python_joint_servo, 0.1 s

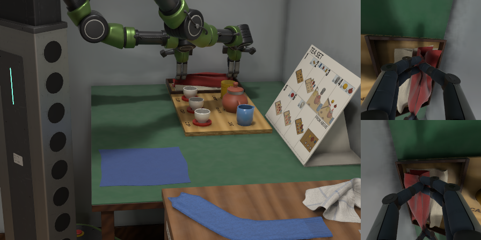R joints 1 37 43 59 -50 103, 766 -125 70, 23 26 -94, -63 -70 -34, 0, tips 0 -3 141, 12 7 144, -12 6 144. L joints -35 25 61 -60 -82 -90, 617 18 65, 23 25 -94, 63 70 34, 0, tips 0 5 141, 12 -7 144, -12 -8 144. Torso joints 648. Base. Camera -1147 -1456 763, 72 60 -36, 64 -76 2
right.servo_j([0.016, 0.651, 0.746, 1.032, -0.868, 1.795])
right.gripper.move(0.000)
right.move_thumb(0.000, -0.003, 0.141)
right.move_index(0.012, 0.007, 0.144)
right.move_middle(-0.012, 0.006, 0.144)
left.servo_j([-0.612, 0.445, 1.072, -1.052, -1.437, -1.578])
left.gripper.move(0.000)
left.move_thumb(0.000, 0.005, 0.141)
left.move_index(0.012, -0.007, 0.144)
left.move_middle(-0.012, -0.008, 0.144)
torso.move(0.648)
base.move(0.000, 0.000, 0.000)

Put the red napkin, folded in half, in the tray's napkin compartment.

right.servo_j([0.020, 0.649, 0.737, 0.951, -0.882, 1.838])
right.move_thumb(0.000, 0.014, 0.130)
right.move_index(0.012, -0.009, 0.136)
right.move_middle(-0.012, -0.009, 0.137)
left.servo_j([-0.612, 0.445, 1.072, -0.981, -1.437, -1.587])
left.move_thumb(0.000, -0.014, 0.130)
left.move_index(0.012, 0.007, 0.137)
left.move_middle(-0.012, 0.008, 0.137)
